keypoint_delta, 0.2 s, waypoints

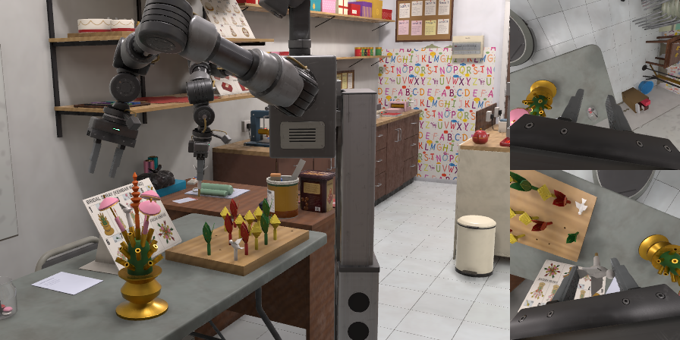R -193 402 2025, -9 99 9, 1 9 -100, 57. L -377 273 1443, -29 95 -14, -84 -32 -45, 41. Base. Camera 769, 0 19 98, 100 2 0

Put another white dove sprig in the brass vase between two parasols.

R495493476486500489508500511 L500500500 B500500500
